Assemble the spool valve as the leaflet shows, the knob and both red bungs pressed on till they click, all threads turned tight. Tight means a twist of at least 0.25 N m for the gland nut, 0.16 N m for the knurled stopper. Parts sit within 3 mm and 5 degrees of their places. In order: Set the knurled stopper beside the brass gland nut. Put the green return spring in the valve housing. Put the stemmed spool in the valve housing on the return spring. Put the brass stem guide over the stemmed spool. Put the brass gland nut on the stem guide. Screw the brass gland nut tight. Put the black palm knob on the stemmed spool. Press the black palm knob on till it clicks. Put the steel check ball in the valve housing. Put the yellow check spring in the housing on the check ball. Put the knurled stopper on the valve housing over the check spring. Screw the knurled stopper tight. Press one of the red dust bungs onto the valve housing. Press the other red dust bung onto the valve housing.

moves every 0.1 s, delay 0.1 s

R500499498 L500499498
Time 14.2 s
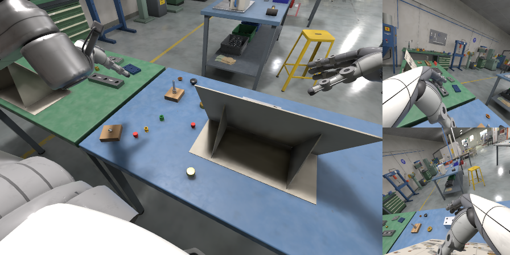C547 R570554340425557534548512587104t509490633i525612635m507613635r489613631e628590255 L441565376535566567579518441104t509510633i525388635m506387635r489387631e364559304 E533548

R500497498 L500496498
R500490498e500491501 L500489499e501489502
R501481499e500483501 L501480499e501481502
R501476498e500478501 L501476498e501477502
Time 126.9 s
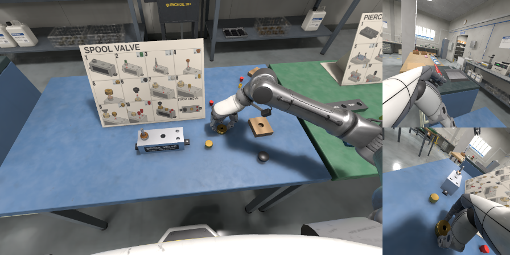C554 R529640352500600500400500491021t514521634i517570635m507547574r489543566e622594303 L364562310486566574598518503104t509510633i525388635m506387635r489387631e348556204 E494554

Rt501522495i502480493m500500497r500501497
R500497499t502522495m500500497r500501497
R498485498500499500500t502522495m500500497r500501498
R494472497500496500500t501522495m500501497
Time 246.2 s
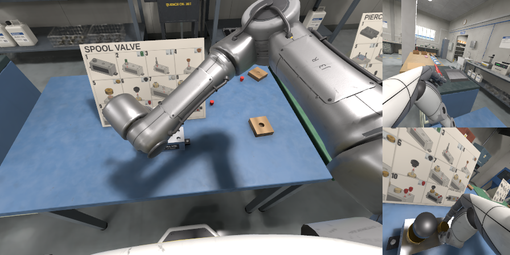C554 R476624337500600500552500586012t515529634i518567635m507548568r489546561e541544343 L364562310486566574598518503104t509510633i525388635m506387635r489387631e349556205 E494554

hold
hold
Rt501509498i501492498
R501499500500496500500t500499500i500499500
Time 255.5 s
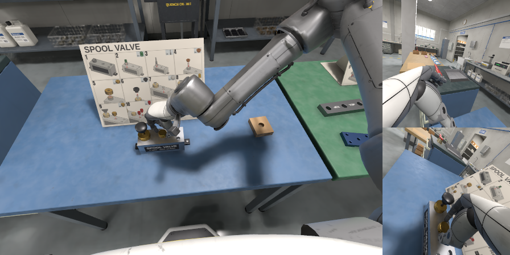C554 R475624336500600500411500545017t515527635i516573636m507547578r489544570e573529342 L364562309486566574598518503104t509510633i525388635m506387635r489387631e349556205 E494554

Rt500502500i500494500
R500499499500501500500i500494500
R500499499t500503499i500498499
Rt501510498i501494498m499500499r500500499
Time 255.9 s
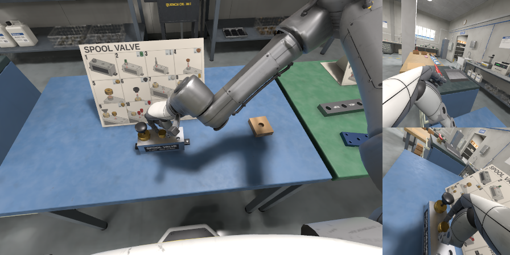C554 R475624336500600500411500546014t515527635i516569636m507547580r489544571e573529342 L364562309486566574598518503104t509510633i525388635m506387635r489387631e349556205 E494554

R501499499500501500500t502517496i502489496m500500496r500500497
R501499499t502520495i502485496
R501499499500503501500t502519495r500500497
R501499499500518500500t502518495m500500497r500500497
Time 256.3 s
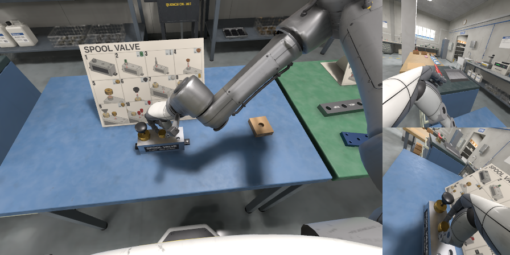C554 R475624336500600500412500548012t515529635i516568635m507547577r489544568e573529342 L364562309486566574598518503104t509510633i525388635m506387635r489387631e349556205 E494554

R501499500500533500500t502518495m500500497r500500497e484514504
R501500500501541500500t502518495m500500497r500500497e472512505
R501500500501543500500t502518495m500500497r500501497
R501499500500544499500t502518495m500500497r500501497e461510503
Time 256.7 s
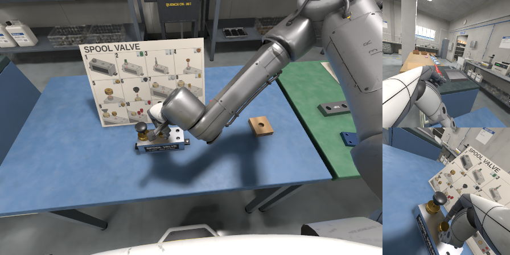C554 R475624337499600500452500588012t515529635i516568636m507547573r489544564e563535344 L364562309486566574598518503104t509510633i525388635m506387635r489387631e349556205 E494554

R502499500500544499500t502518495m500500497r500501497
R502500499501544499500t502518495m500500497e458510499
R502500499501544499500t502518495m500500497r500501498
R502499499501544499500t502518495m500501498
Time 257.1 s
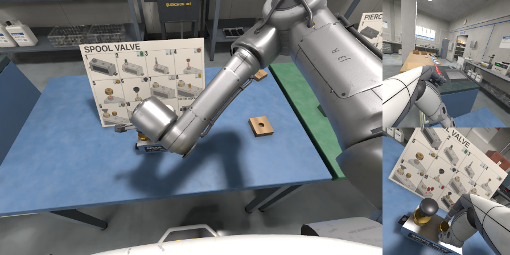C554 R476624337499600500517501599012t515529635i516568636m507547569r489545561e548540344 L364562310486566574598518503104t509510633i525388635m506387635r489387631e349556205 E494554

R502499499500541498500t502518495r500501499e470513496
R502499499500525498500t502518495
R502499499501509499500t502518495
Rt502518495
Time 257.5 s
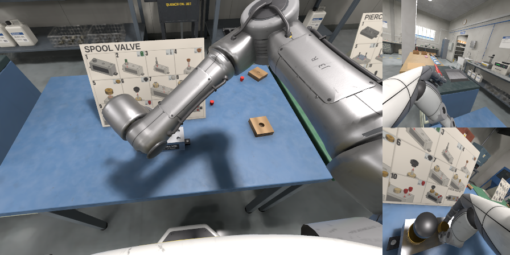C554 R477624336500600500553500585012t515529634i516568636m507548568r489546560e541544343 L364562309486566574598517503104t509510633i525388635m506387635r489387631e349556205 E494554

Rt502518495
Rt501513497i502489497
Rt500505499i500496499
R501499500500496500500t500499500i500501500
R501500500500481500500
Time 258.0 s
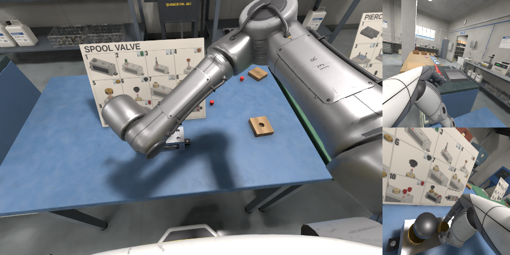C554 R476624336500600500553500585013t515529635i517568636m507548568r489546560e540544343 L364562309486566574598518503104t509510633i525388635m506387635r489387631e349556205 E494554

R501500499500466500500i500501500
R501499499500458500500t500500499i500501500e527486503
R500499499500456501500t500498500i500503500
R500499499499456501500t500497500i500503500e537489501
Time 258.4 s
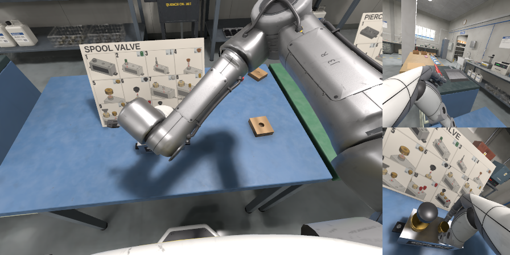C554 R476624337501600500513499599016t515527635i516570636m507548568r489546560e548540344 L364562309486566574598518503104t509510633i525388635m506387635r489387631e349556205 E494554

R501499498499456501500
R501499498500456501500t500500499i500502500m500499505r500498504e539490498
R501499498500456501500t501502500m499499506r500499506
R500498498499456501500m499500506r500499506e534487496
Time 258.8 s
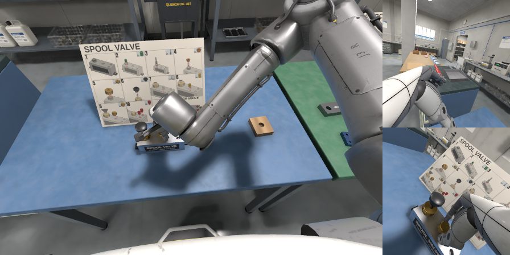C554 R475624336501600501442500581019t514525634i516573636m507548571r489545562e567533343 L364562309486566574598518503104t509510633i525388635m506387635r489387631e349556205 E494554

R501499498499459501500t500502500m500500502r500499506
R502499499499474502500m500500502r500499505
Rm500500502
R501499500m500501504
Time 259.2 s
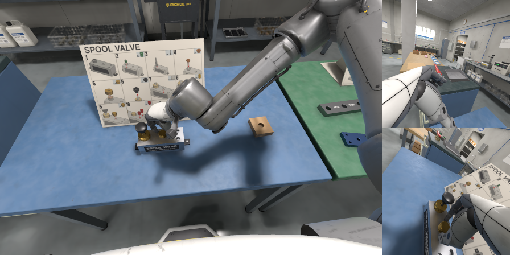C554 R475625336501600501411500546017t515527634i516574636m507547575r489544569e573530342 L364562309486566574598517503104t509510633i525388635m506387635r489387631e349556205 E494554

Rm500500502
R501499499500500500500m500500502
Rt500501500m500500502e497496500
hold
